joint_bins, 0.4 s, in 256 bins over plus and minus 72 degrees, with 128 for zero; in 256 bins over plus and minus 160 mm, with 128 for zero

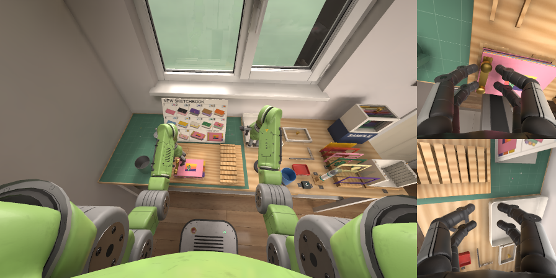R joints 4 -5 55 65 140 125 134, 574 -215 188, 25 4 -97, 97 -1 25, 39, tips 19 -28 147, 18 28 147, -18 28 147, -18 -28 147. L joints 2 -6 42 66 127 140 -136, 462 205 75, -14 -2 -99, 17 -99 0, 30, tips 18 23 147, 18 -23 147, -18 -22 147, -18 22 147. Torso joints 778. Base. Head 2 55. Camera 106 3 834, 58 2 -82, 4 -100 0

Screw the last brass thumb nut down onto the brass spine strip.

128 128 128 128 128 128 128 80 128 128 128 128 128 128 128 128 128 128 128 128 131 132 113 146 138 127 213 61 128 128 128 128 128 128 128 128 128 128 128 128 128 128 128 128 128 128
